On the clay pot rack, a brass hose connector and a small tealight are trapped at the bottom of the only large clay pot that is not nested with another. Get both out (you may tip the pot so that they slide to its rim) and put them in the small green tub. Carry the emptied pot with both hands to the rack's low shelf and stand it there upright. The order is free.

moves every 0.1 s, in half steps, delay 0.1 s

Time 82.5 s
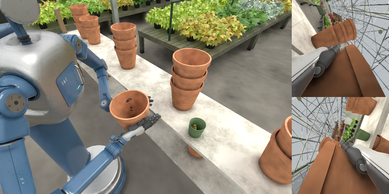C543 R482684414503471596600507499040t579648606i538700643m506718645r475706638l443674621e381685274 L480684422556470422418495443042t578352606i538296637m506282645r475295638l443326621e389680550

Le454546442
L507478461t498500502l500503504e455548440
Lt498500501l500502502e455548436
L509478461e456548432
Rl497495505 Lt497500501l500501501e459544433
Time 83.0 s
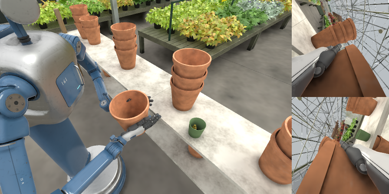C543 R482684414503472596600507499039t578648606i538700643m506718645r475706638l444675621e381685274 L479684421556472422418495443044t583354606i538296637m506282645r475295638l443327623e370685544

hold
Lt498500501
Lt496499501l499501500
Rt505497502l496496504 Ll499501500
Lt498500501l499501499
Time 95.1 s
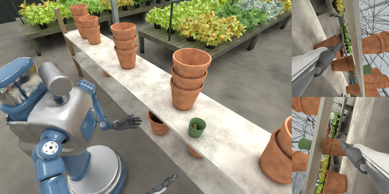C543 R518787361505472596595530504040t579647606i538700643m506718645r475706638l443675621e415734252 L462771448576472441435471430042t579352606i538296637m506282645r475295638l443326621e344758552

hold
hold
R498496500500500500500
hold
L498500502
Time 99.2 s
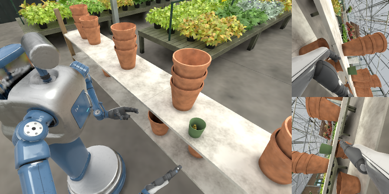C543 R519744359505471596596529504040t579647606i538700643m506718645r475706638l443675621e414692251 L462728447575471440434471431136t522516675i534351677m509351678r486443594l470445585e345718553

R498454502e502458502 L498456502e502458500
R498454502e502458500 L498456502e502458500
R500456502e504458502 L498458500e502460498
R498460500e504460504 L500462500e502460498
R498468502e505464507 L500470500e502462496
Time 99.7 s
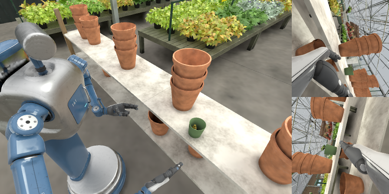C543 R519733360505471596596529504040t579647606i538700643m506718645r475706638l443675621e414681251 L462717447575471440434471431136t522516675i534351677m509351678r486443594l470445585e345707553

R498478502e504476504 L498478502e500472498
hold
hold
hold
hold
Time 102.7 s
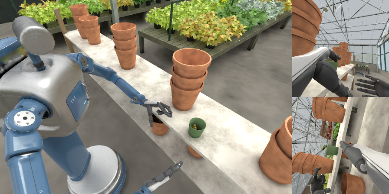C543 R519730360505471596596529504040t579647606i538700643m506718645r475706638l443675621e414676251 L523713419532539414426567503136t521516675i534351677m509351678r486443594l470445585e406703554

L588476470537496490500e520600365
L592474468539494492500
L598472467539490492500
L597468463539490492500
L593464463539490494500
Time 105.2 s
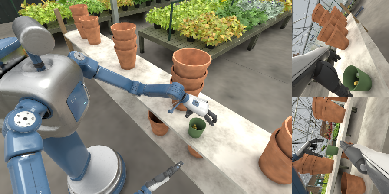C543 R519730359505471596596529504040t579647606i538700643m506718645r475706638l443675621e414675251 L582697405531593518415519550136t522515675i534353678m509351678r486443594l470445585e473694485

L498570504t500494502
L498558504t500493501i500505500m500505500
L498544504m500505500
L498528502t500499500i500499500m500499500
L496520502t500498500i500502500m500502500r500500499l501499499
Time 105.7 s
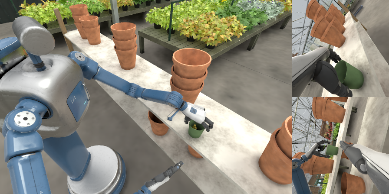C543 R519730359505471596596529504040t579647606i538700643m506718645r475706638l443675621e414675251 L583711405531593518415519550125t522506677i534361678m509359678r486443594l470445585e469699486

Lt499500500i500501500r500500501l501500500
Lt500499500i500501500m500501500r500499500
Lt500495501i500501500m500502500r500499497l500500498
L498498502t500498500i500502500m500503500r499500500l500499500
Lt500498500i500504500m500505500r500500501l500500501
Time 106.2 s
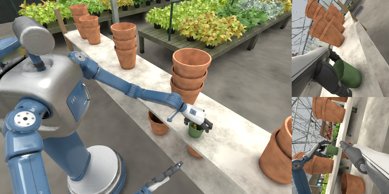C543 R519730359505471596596529504040t579647606i538700643m506718645r475706638l443675621e414675251 L582713405531593518415519550121t522503678i534362678m509360678r486442592l470444583e467701486

Lt500499499i500504500m500505500l500500501
Lt500498499i500504500m500505500
Lt500497500i500504500m500505500
Lt500496500i500504500m500505500
Lt500495500i500504500m500505500
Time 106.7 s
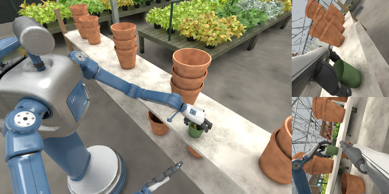C543 R519730359505471596596529504040t579647606i538700643m506718645r475706638l443675621e414675251 L582713405531593518415519550110t522500677i533369678m509368678r486443594l470444585e467701486

Li500504500m500505500
Lt500496500i500504500m500505500
Lt500496500i500504500m500505500
Lt500496500i500504500m501500500
Lt500501500i500504500m500499500
Li500504500
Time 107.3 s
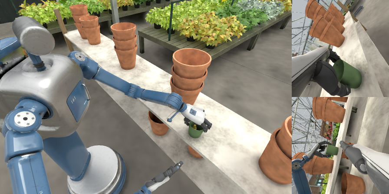C543 R519730359505471596596529504040t579647606i538700643m506718645r475706638l443675621e414675251 L582713405531593518415519550098t522494677i533377678m509373678r486443594l470444585e467701486

Lt499499500i500499500
Lt500494500i500501500m500502500r500500499l501500499
Lt500492500m500503500r500500496l501500496
Li500502500
Li500504500m500504500r500500496l501499496
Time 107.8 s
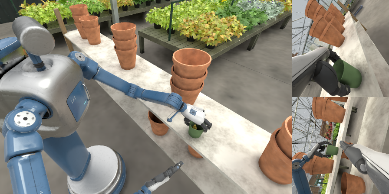C543 R519730359505471596596529504040t579647606i538700643m506718645r475706638l443675621e414675251 L582713405531593518415519550096t522493677i534377678m509374678r486443591l470444582e467701486

Lt500494501r500500496l501499496
Lt500494500m500504499r500500496
Lt500493500r500499496l500499497
hold
Lm500503500r499499497l500499497
L498496504
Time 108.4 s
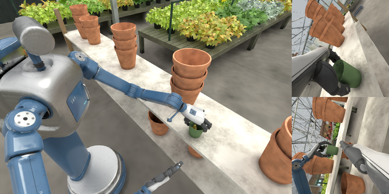C543 R519730359505471596596529504040t579647606i538700643m506718645r475706638l443675621e414675251 L583713405531593518415519550093t522492677i534379678m509375678r486442584l470442576e467701486

Lr499498498l500499498
Li500504500m500504500
hold
hold
L498474504
L498452504t499493500r500499499
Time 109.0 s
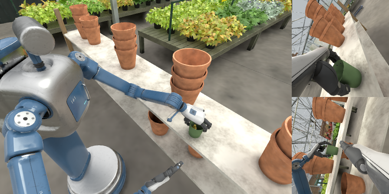C543 R519730359505471596596529504040t579647606i538700643m506718645r475706638l443675621e414675251 L582713405531593518415519550092t522491677i534380678m509376678r486440582l469441574e467701486

L500442502
L498456502
L498472502
hold
Lt501493500i500504500m500504500
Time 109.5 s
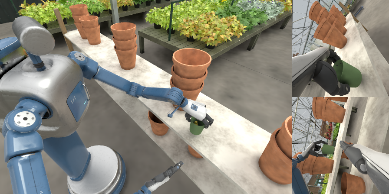C543 R519730359505471596596529504040t579647606i538700643m506718645r475706638l443675621e414675251 L582703405531593517415519550091t521491677i534380678m509377678r486440581l469441574e471697485

hold
L493498505
L472496519500504500500
L446496534500508500500
L422496551500512500500e464522570
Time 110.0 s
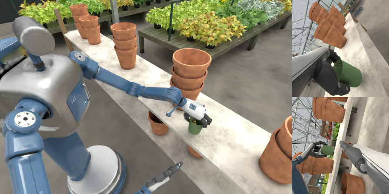C543 R519730359505471596596529504040t579647606i538700643m506718645r475706638l443675621e414675251 L579703407532593517416519551089t522490677i534381678m509378678r486440581l469441574e470698487

L406498560500514500500e456524583
L402496565500514502500e452520587
L400498563500514504500
L402496565502514504500
L404498567502514504500
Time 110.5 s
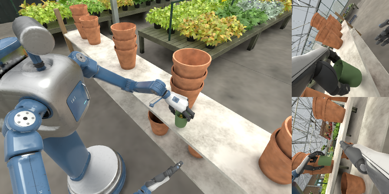C543 R519730359505471596596529504040t579647606i538700643m506718645r475706638l443675621e414675251 L556702422535593513424521561089t522490677i534381678m509378678r486440581l469441574e457704509

L409498572500512504500
L413498576500512504500
L416498583502510504500t500493500i499504500m500504500
L421496589502508504500
L429496594502508504500
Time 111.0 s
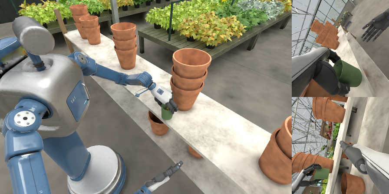C543 R519730360505471596596529504040t579647606i538700643m506718645r475706638l443675621e414675251 L532702442537593509431520569088t522489677i533382678m509379678r486440581l469441574e435703538

L436496599502506504500
L444498604500504504500
L450498605
L458496602
L465496597e419428575
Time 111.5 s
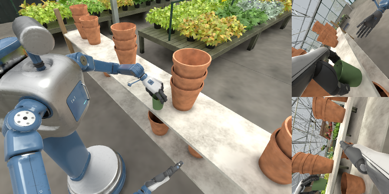C543 R519730360505471596596529504040t579647606i538700643m506718645r475706638l443675621e414675251 L519701465536593507434520572087t522489677i533382678m509379678r486440581l469441574e415692560

L469498591502498502500e424432562
L472498583502496502500e430446546
L475498578e435486519
L472498581502492502500e429540488
L469500591502488502500e422574465
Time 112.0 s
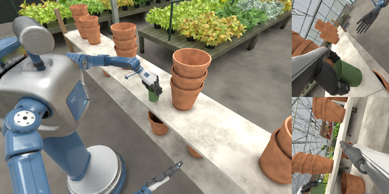C543 R519730360505471596596529504040t579647606i538700643m506718645r475706638l443675621e414676251 L512700487536593507433520571086t522489677i533382678m509379678r486440581l469441574e394678575

L466502601502486502500t499492500i500503500m500503499e419558468
L464502604504482502500e420530481
R498498500 L461504606504478502500
L461506606504474502500
L463508606504470502500
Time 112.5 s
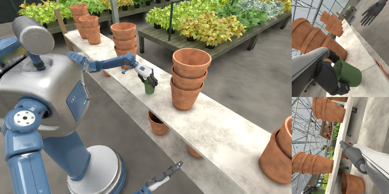C543 R519730360505471596596529504040t579647606i538700643m506718645r475706638l443675621e414676251 L502702516534593512422521559086t521488677i533383678m509379678r486440581l469441574e365692566

L463508606504468502500
L461508606504464502500
L461508606504462502500
L461506606504462502500
L463506606504462502500
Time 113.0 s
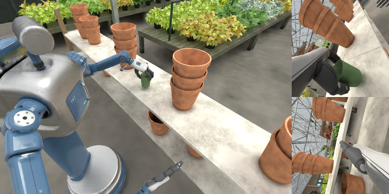C543 R519730360505471596596529504040t579647606i538700643m506718645r475706638l443675621e414676252 L494704540529593521409520536085t521488677i533383678m509380678r486440581l469441574e352697559

L463504606504462502500
L465502609504462502500
L467496609504464500500t501494500
L469494609504464500500
L471492609502464502500
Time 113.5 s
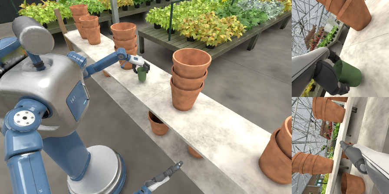C543 R519730360505471596596529504040t579647606i538700643m506718645r475706638l443675621e414676252 L485705568520593529402520505085t521488677i533383678m509380678r486440581l469441574e345700553

L473488610502466500500
L477488608504468500500
L478496600504470500500
L480508582504474500500
L486524555504482500500
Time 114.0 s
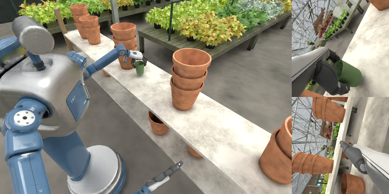C543 R519730360505471596596529504040t579647606i538700643m506718645r475706638l443675621e414676252 L479704595511594533404519478085t522488677i533383678m509380678r486440581l469441574e346701553

L491530527504490500500
L495530509
L496526502
L496522498
L498510498
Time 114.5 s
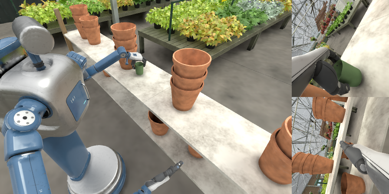C543 R519730360505471596596529504040t579647606i538700643m506718645r475706638l443675621e414676252 L478712601509593535406519473085t522488677i533383678m509380678r486440581l469441574e345704549

L498502500
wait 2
Lt500497500i500502500m500501500
Lt500501500i500501500m500501500
Li500499500m500499500
hold
Lt500501500i500498500m500498500
Li500498500m500498500
Lt500505500i500495500m500495500r500500501l500500501
Lt500509500i500490500m500492500r500503504l501503504
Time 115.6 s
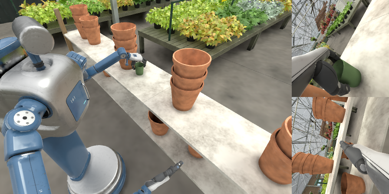C543 R519730360505471596596529504040t579647606i538700643m506718645r475706638l443675621e414676252 L478713601509593535406519473092t522491677i534379678m509376677r486440581l469441574e345705549

Lt500511500i500488500m500490500r500503505l501503505
Lt500510500i500488500m500490501r500503505l500501503
Lt500509500i500489500m500490501r500502505l500500502
Lt500509500i500490500m500489500l501500502
Lt500509499i500495500m500490499r500500503l501500502
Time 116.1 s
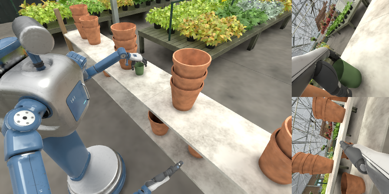C543 R519730360505471596596529504040t579647606i538700643m506718645r475706638l443675621e414676252 L478713601509593535406519473128t521508677i534359678m509360678r486444590l469444579e345705549

Lt500505499i500495499r500500503l501500502
Lm500498500l500500502
Lr500499502l500500502
Lr500499502l500500503
hold
hold
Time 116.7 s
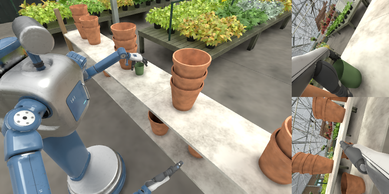C543 R519730360505471596596529504040t579647606i538700643m506718645r475706638l443675621e414676252 L478713601509593535406519473136t521513676i534354677m509354678r486443593l469444583e345705549

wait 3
L498482498
L498456496
L499426492
L498408482
L497408459498504500500l501501500
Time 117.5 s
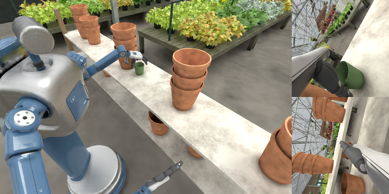C543 R519730360505471596596529504040t579647606i538700643m506718645r475706638l443675621e414676252 L478705601509593535406520473136t521513676i534354677m509354678r486443594l469444584e347703552

L492424433498508502500
L486442412500510502500
L486454400500510502500e503488512
L486458400500510500500e505488513
L485460402498510502500e510488515
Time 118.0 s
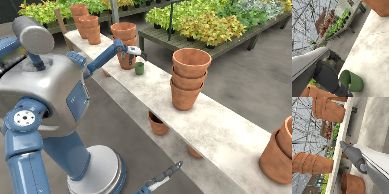C543 R519730360505471596596529504040t579647606i538700643m506718645r475706638l443675621e414676252 L476688583512593535404520479136t521513676i534354677m509354678r486443594l470445584e349699556

L486466412498510502500e516488514
L490474432498508502500
L493486457498506502500
hold
L499498494
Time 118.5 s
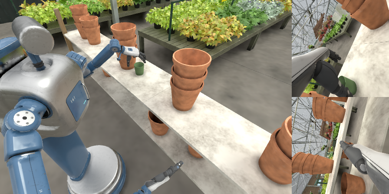C543 R519730360505471596596529504040t579647606i538700643m506718645r475706638l443675621e414676252 L474680564514593535403520486136t521513676i534354677m509354678r486443594l470445584e351697558

hold
hold
hold
hold
L496498496
hold
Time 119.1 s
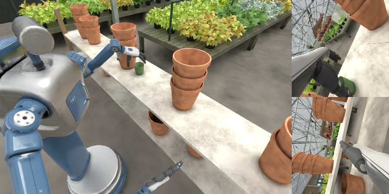C543 R519730360505471596596529504040t579647606i538700643m506718645r475706638l443675621e414676252 L474680564514593533403519486136t521513676i534354677m509354678r486443594l470445584e351697559

hold
hold
hold
hold
hold
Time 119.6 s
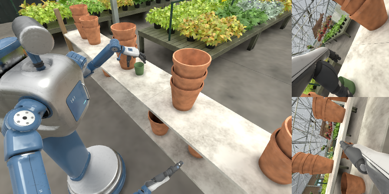C543 R519730360505471596596529504040t579647606i538700643m506718645r475706638l443675621e414676252 L474680563514593533403519486136t521513676i534354677m509354678r486443594l470445584e351697559

hold
hold
hold
hold
hold
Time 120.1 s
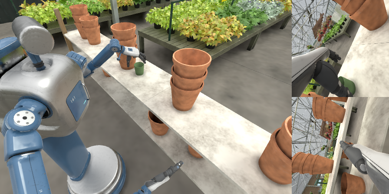C543 R519730360505471596596529504040t579647606i538700643m506718645r475706638l443675621e414676252 L474680563514593533403519486136t521513676i534354677m509354678r486443594l470445584e351697559

done
